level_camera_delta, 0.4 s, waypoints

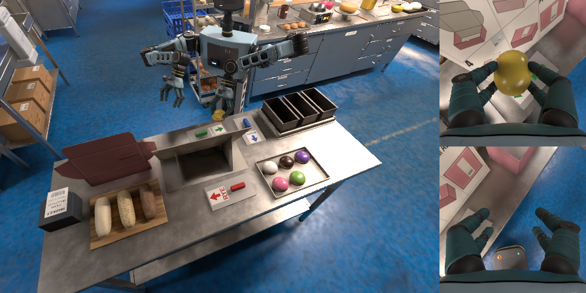R -244 675 838, -31 83 -47, -83 0 55, 72, tips 19 -44 131, 19 44 131, -19 44 131, -19 -44 131. L 15 673 748, -22 82 -53, -92 0 39, 45, tips 19 30 131, 19 -31 131, -19 -30 131, -19 30 131. Base. Camera 863, 2 78 63, 100 -2 0

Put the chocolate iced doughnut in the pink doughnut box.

R499500500500500500501t500500500i500500499m500500499r500500499 L499499500500500500497t500498500i500501500m500502500r500499500 B500503528
